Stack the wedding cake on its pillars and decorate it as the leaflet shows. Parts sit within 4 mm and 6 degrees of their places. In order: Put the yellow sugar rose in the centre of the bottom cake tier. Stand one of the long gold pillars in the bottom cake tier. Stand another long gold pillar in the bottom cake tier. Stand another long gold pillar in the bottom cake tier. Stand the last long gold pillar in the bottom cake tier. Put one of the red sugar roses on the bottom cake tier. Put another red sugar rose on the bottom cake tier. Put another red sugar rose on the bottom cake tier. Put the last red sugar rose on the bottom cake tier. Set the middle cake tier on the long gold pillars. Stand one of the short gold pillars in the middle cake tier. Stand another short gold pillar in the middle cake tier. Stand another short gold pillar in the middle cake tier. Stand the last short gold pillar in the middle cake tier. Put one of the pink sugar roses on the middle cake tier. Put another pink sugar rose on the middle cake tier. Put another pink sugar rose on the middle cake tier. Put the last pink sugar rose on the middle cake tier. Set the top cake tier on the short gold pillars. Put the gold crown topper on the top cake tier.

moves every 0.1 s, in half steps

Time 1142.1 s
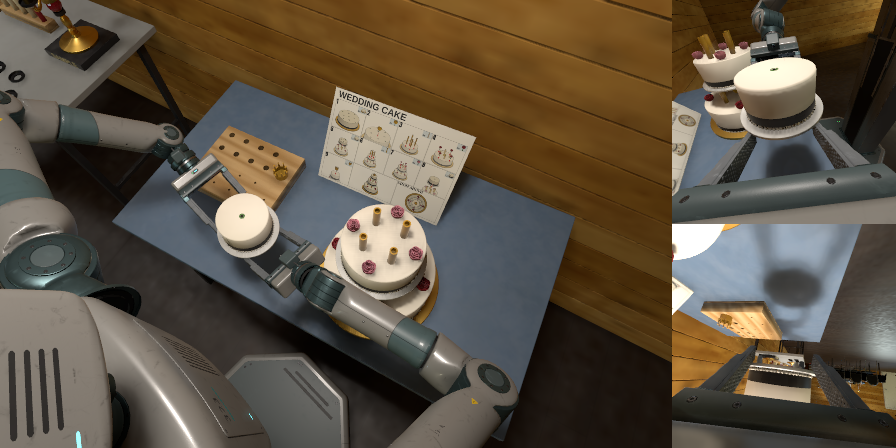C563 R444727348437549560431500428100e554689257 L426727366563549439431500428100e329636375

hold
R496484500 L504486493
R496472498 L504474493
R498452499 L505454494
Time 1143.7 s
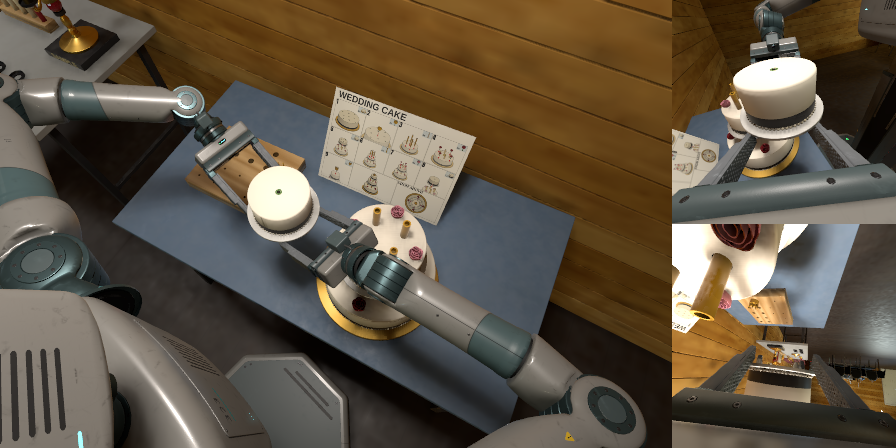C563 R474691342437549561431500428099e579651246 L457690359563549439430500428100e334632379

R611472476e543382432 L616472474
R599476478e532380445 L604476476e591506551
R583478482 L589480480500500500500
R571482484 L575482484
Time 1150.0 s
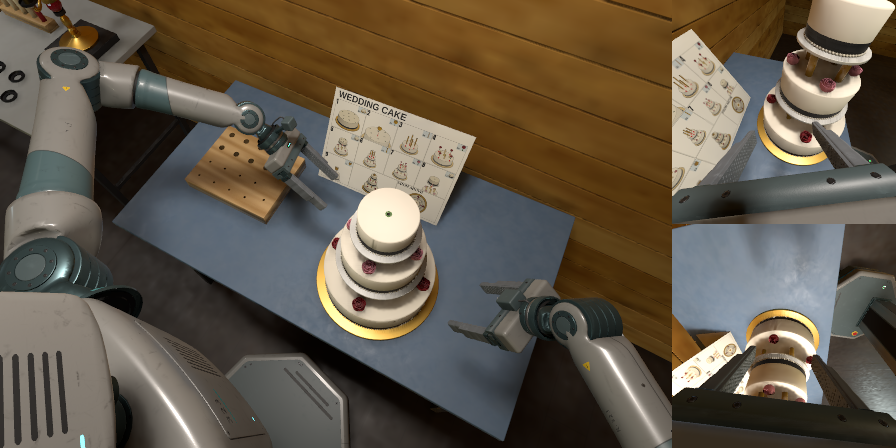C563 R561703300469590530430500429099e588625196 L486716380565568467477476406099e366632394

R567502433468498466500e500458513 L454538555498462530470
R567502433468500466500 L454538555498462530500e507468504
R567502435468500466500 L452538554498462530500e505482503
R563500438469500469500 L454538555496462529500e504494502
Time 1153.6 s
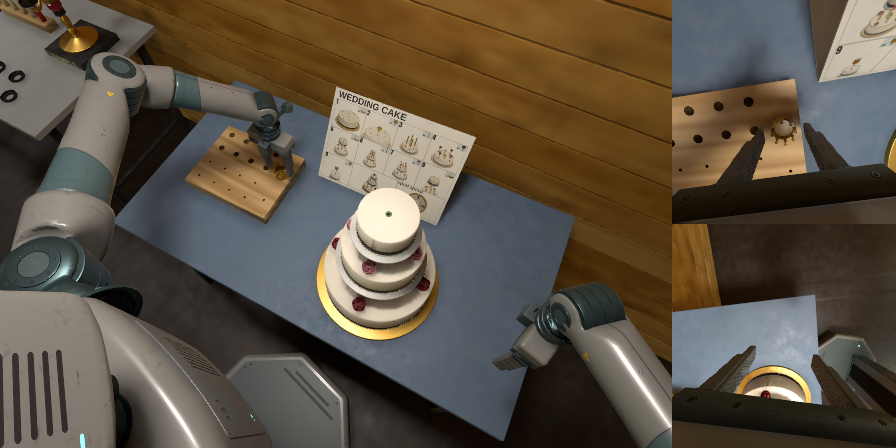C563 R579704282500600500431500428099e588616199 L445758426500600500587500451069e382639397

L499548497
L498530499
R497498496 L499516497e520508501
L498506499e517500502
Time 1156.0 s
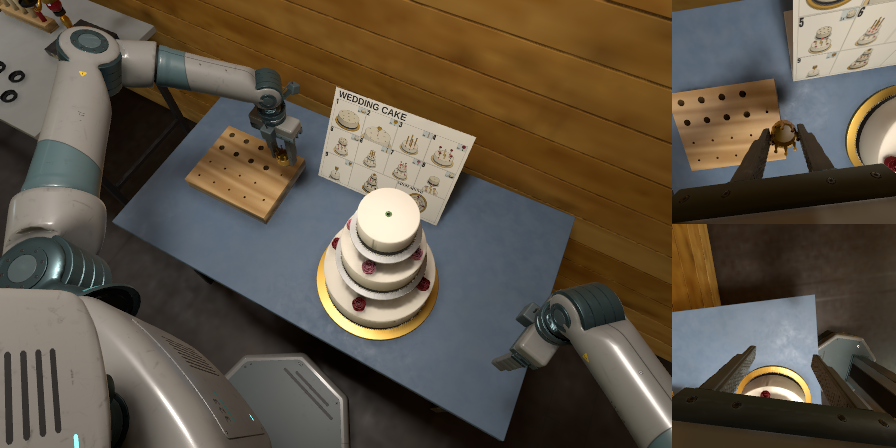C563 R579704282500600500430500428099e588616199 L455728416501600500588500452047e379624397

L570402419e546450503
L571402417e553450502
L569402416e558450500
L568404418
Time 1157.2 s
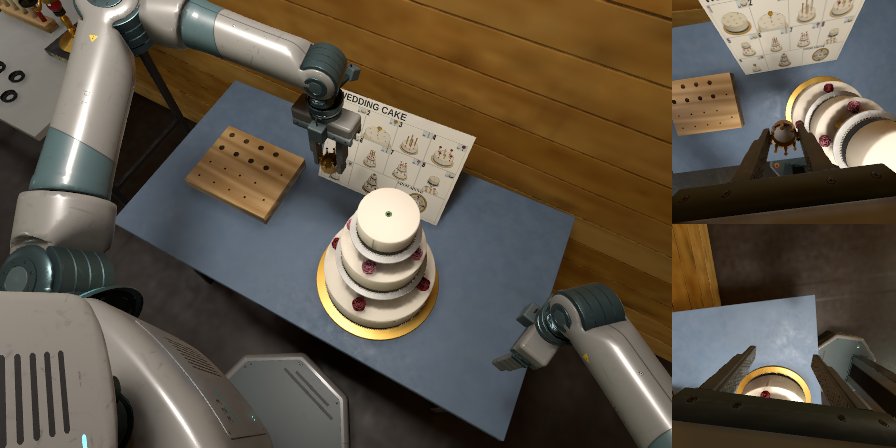C563 R579704282500600500431500428099e588616199 L490682377500600500588500452047e408597394

L570404419e584442466
L568404418e584440462
L570404419e583438457
L568404418
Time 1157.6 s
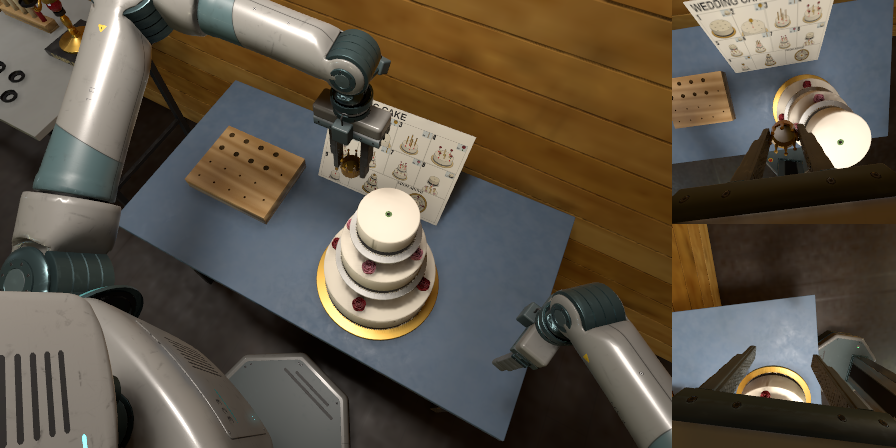C563 R580704282500600500431500428099e588616199 L502666363500600500588500452047e420587388

L569404421500500500500
L569410421
L568438420
L566472423
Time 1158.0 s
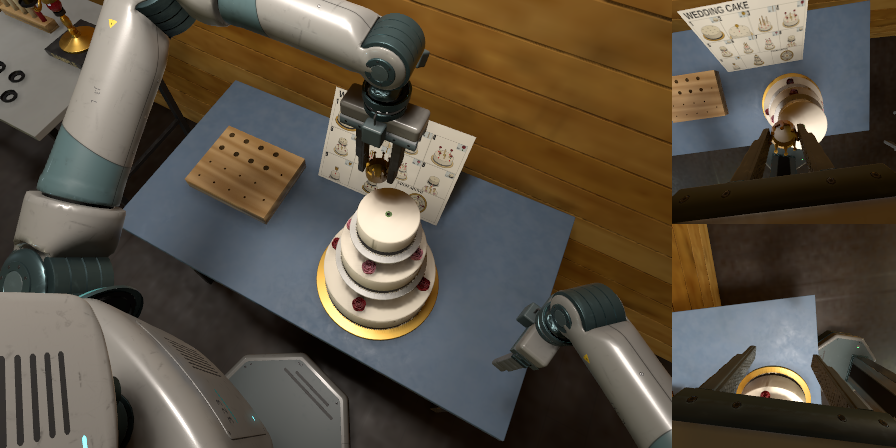C563 R580704282500600500431500428099e588616199 L513652351500600500588500452047e433579379

L547514443e565502470
L528540467
L508540488
hold
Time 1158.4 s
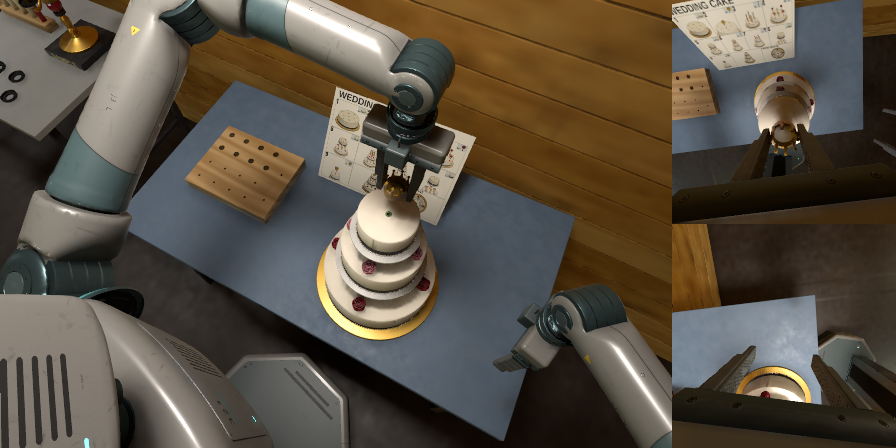C563 R580704282500600500430500428099e588616199 L520656343500600500588501452047e442580376

hold
hold
hold
hold
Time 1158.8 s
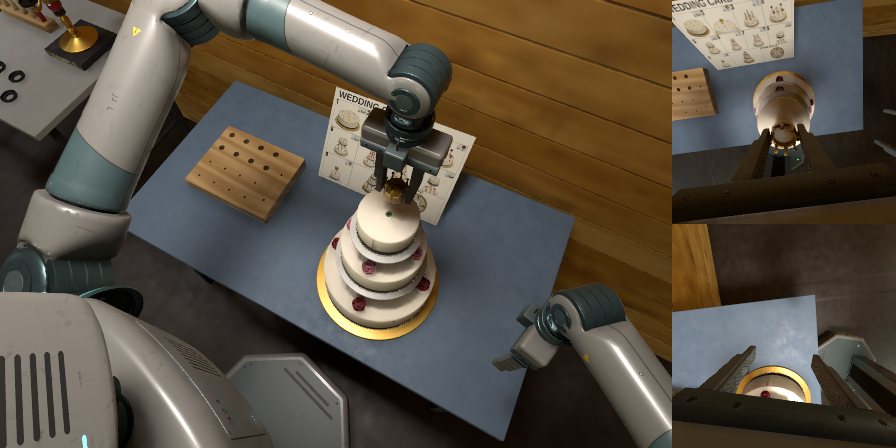C563 R579704282500600500431500428099e588616199 L520657343500600500588500452047e442580376

hold
hold
L493498501
L493498501
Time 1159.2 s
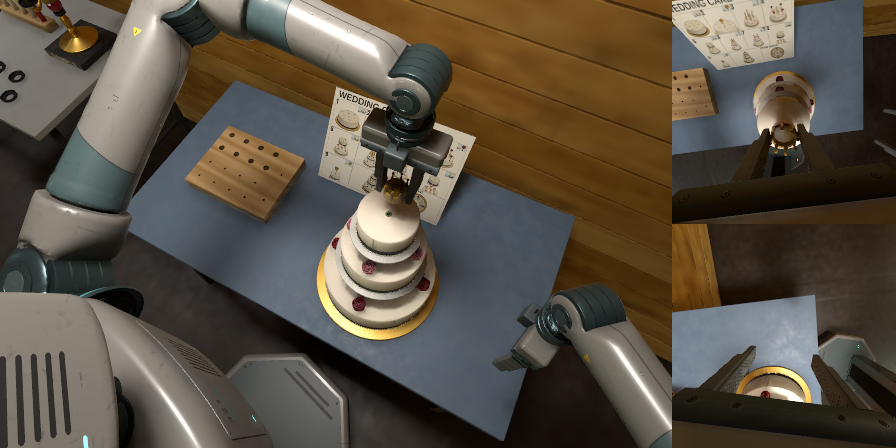C563 R580704282500600500430500428099e588616199 L520657343500600500588500452047e442580376

hold
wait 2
L495504497
L490510493
L489520490
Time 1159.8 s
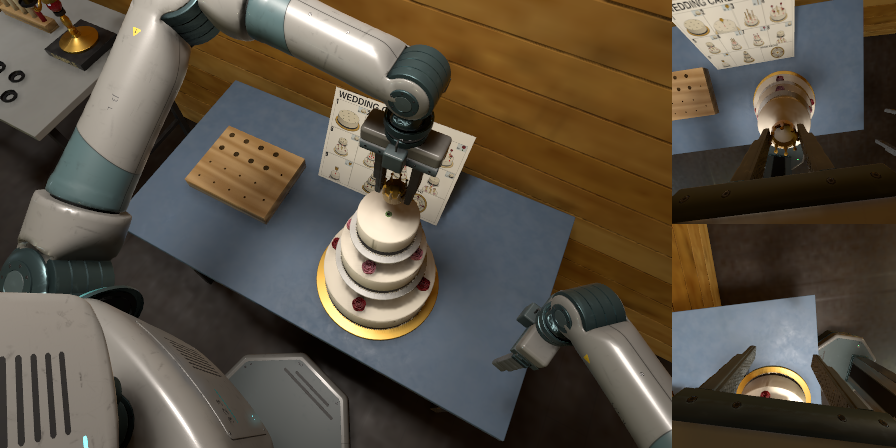C563 R580704282500600500431500428099e588616199 L519657343500600500588500452047e441580376

L489524490
L492524494
L495520497
L496518498
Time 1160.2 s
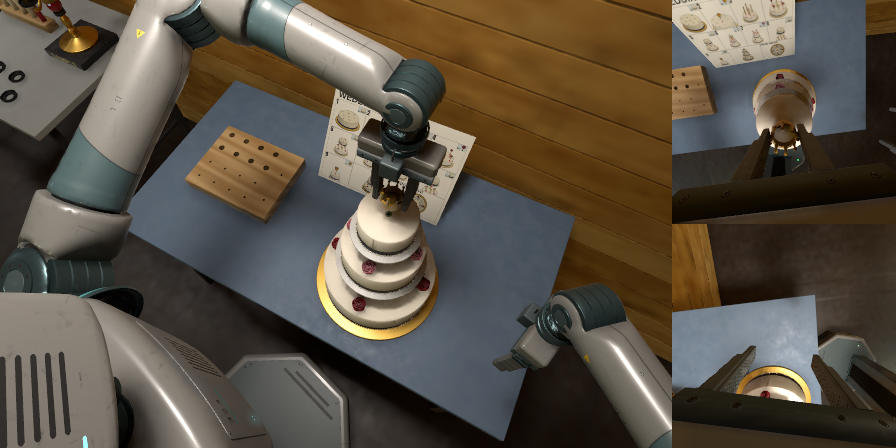C563 R580704282500600500431500428099e588616199 L518661342500600500588500452047e442582377

L496518498
L496518498
L496518500
L496520500
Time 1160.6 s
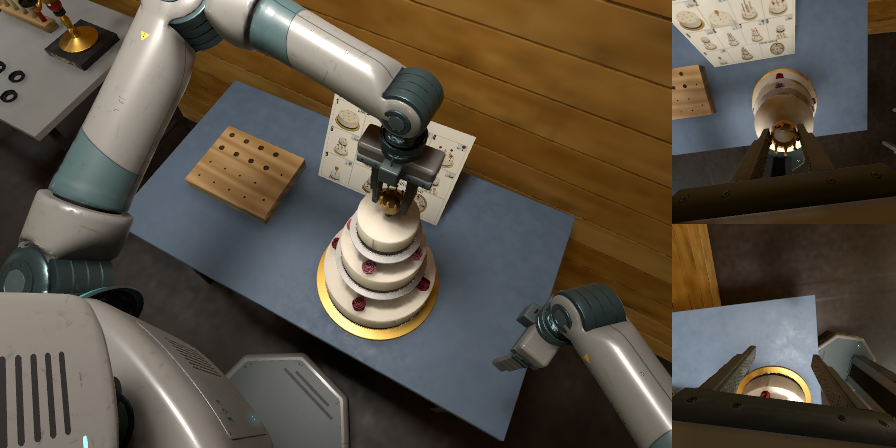C563 R580704282500600500431500428099e588616199 L518665342500600500588500452047e442584378

L496524500
L498530499
L498534499
L497534501e510516503
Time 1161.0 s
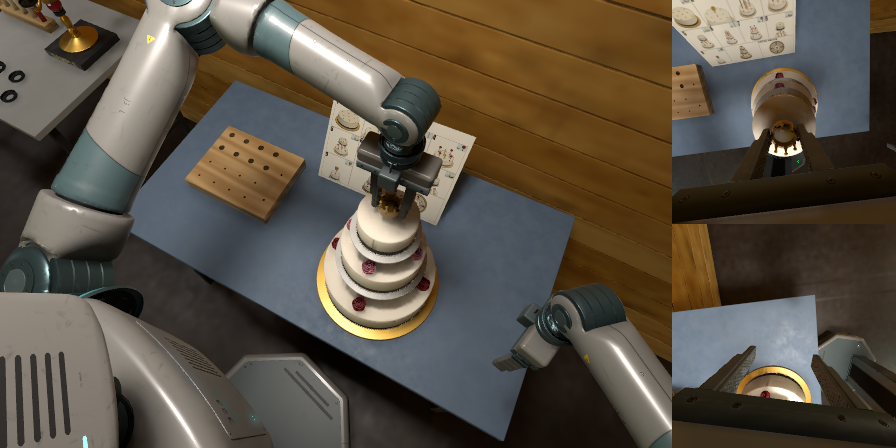C563 R580704282500600500431500428099e588616199 L518669342500600500588500452047e443586378

L496530500
L496520500
L496512498
hold
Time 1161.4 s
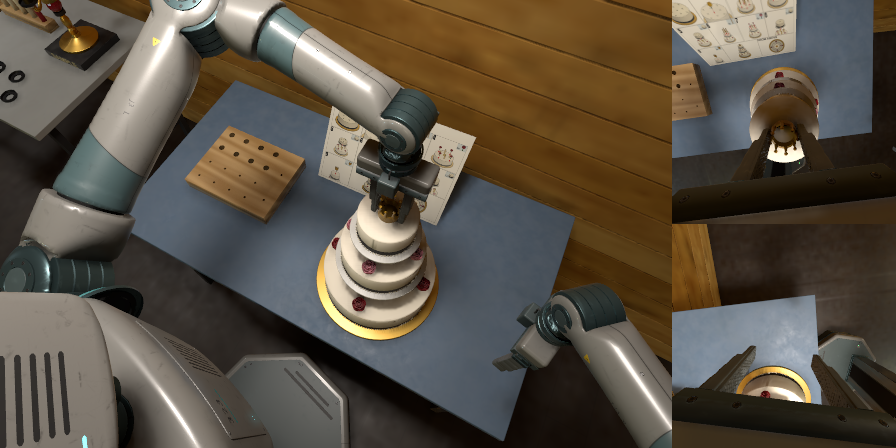C563 R580704282500600500431500428099e588616199 L518674342500600500588500452047e444588379

hold
L497500501
hold
hold
L496500500500500500514
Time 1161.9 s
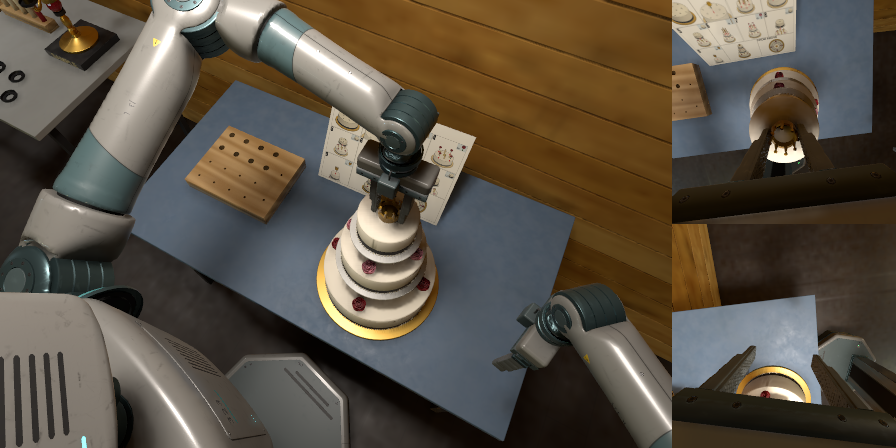C563 R580704282500600500431500428099e588616199 L518674342500600500588500452047e444588379

hold
hold
hold
L497484501
L498462499
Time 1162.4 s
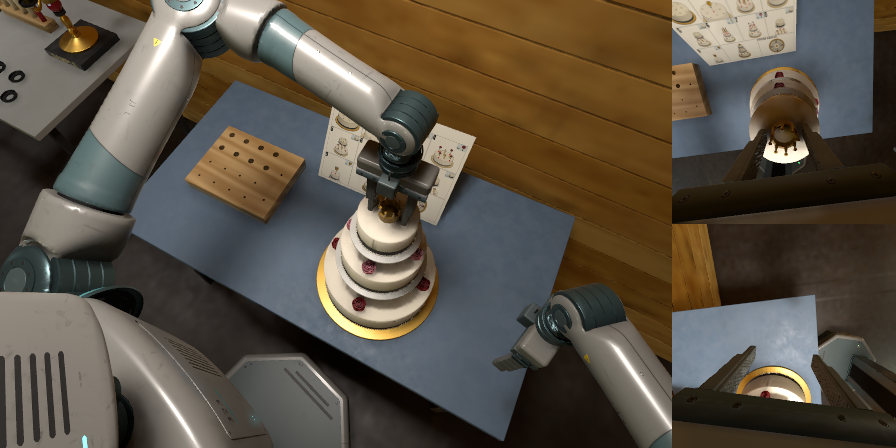C563 R580704282500600500431500428099e588616199 L518674342500600500588500452061e444588379

L494430499
L487400498
L468392497e464446491
L436402494
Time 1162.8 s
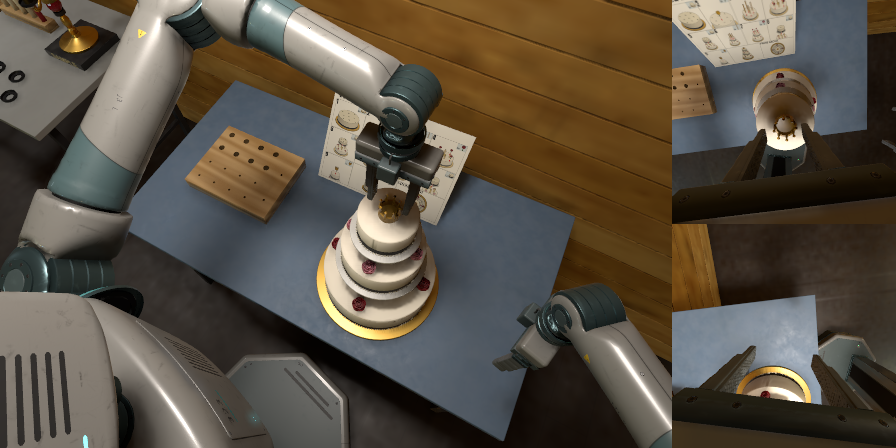C563 R580704282500600500431500428099e588616199 L517661341500600500588500452061e440582378

L403430491
L382458490
L382478490
L397490491
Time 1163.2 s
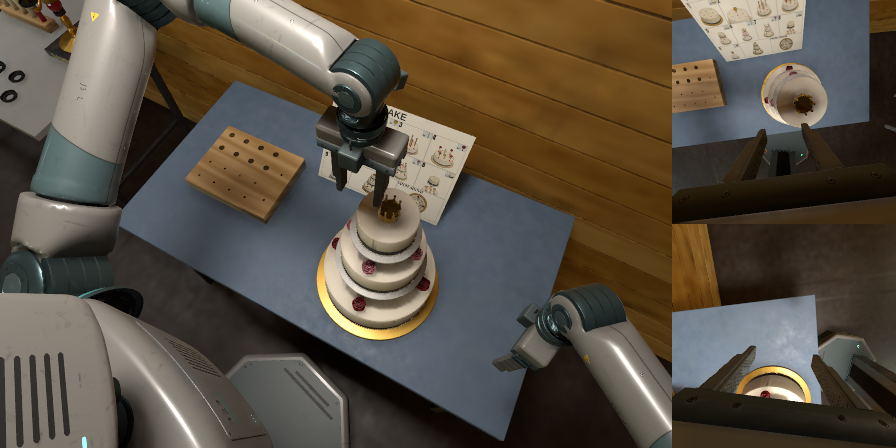C563 R579704282500600500431500428099e588616199 L501652340501600500588500452061e426575380

L427496494
L458498494
hold
hold
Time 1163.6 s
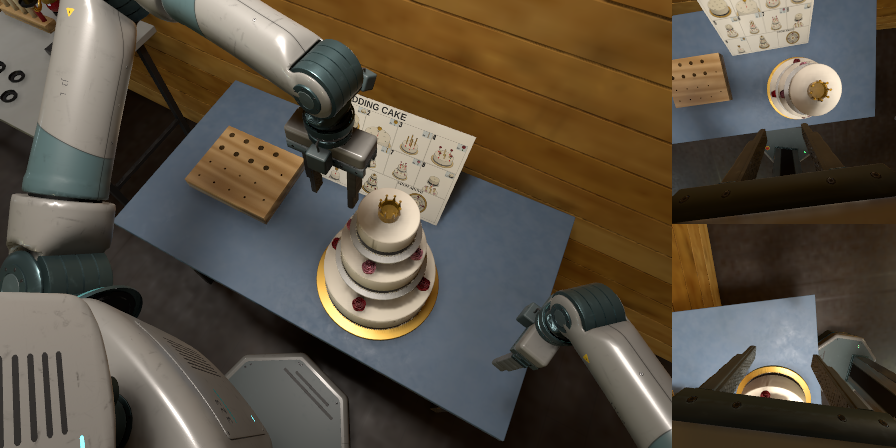C563 R579704282500600500430500428099e588616199 L492651339500600500588500452061e419575382

hold
hold
hold
hold
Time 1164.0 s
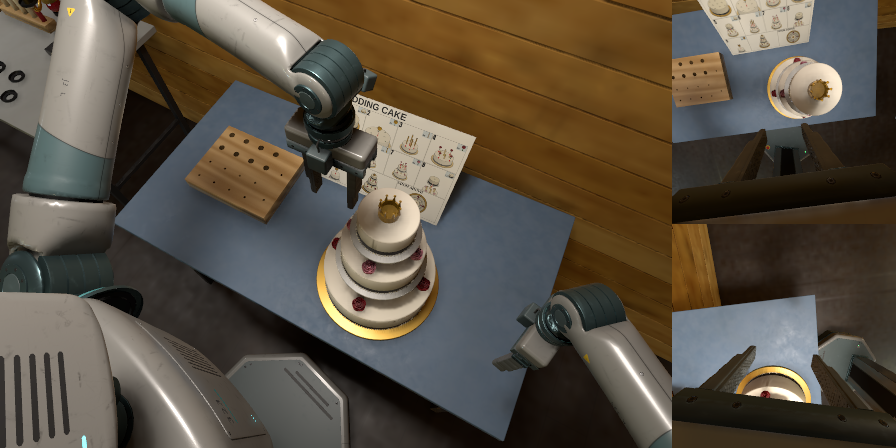C563 R580704282500600500431500428099e588616199 L492651339500600500588500452061e419575382

hold
hold
hold
hold
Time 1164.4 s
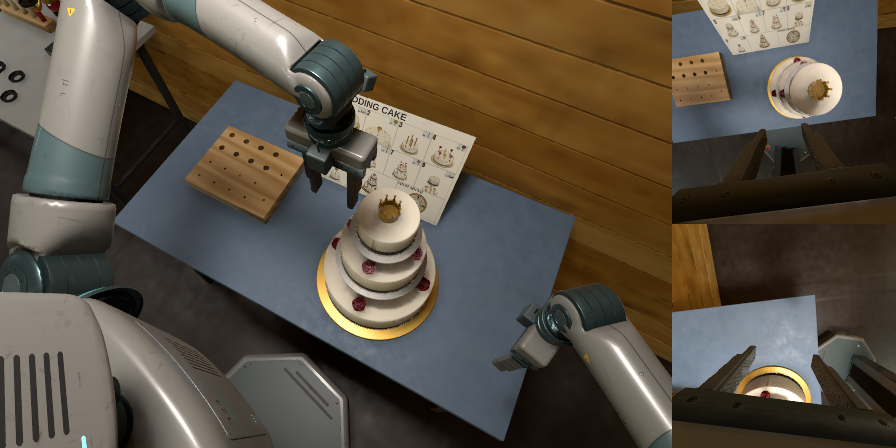C563 R580704282500600500431500428099e588616199 L492651339500600500588500452061e419575382

done
